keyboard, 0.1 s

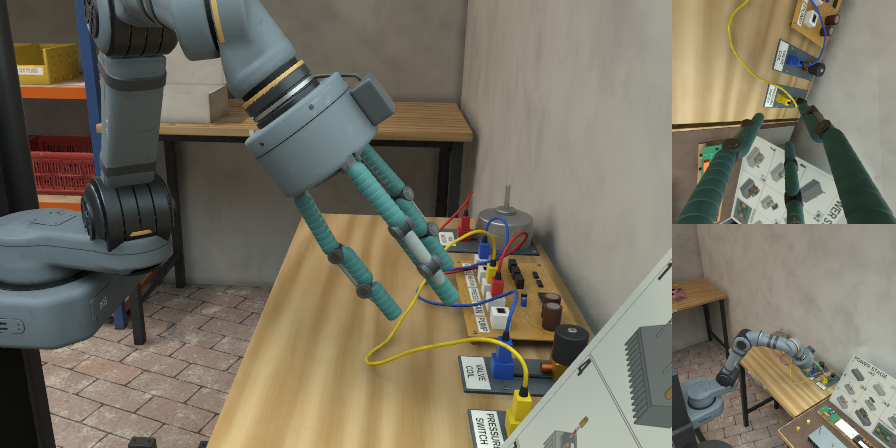R 81 247 532, 60 80 -5, 48 -31 82, 64. Base. Camera 406, 0 34 94, 100 -1 0

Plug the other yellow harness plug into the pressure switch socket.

> a7 r11 w1 z20
